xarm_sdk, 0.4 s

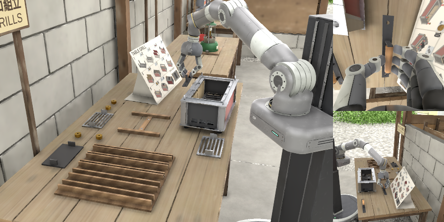R 125 -752 129, 9 -7 -99, 84 -54 11, 12, tips 0 -18 175, 30 18 178, 0 17 178, -30 17 178. Base. Camera 826 925 724, -30 -86 -41, -95 32 1
arm.set_servo_cartesian([124.7, -751.8, 129.1, 173.5, 0.4, 57.2])
arm.set_gripper_position(70)
arm.move_thumb(0.0, -18.3, 175.1)
arm.move_index(30.3, 17.7, 177.7)
arm.move_middle(0.0, 17.4, 177.9)
arm.move_ring(-30.3, 17.1, 178.3)
base.move(0.0, 0.0, 0.0)

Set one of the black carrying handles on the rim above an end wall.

arm.set_servo_cartesian([109.3, -725.7, 218.1, 173.3, 0.1, 69.2])
arm.set_gripper_position(0)
arm.move_thumb(0.0, 7.7, 163.1)
arm.move_index(30.3, 3.6, 171.9)
arm.move_middle(0.0, 1.5, 171.9)
arm.move_ring(-30.3, 0.1, 171.9)
base.move(0.1, 0.0, 0.0)
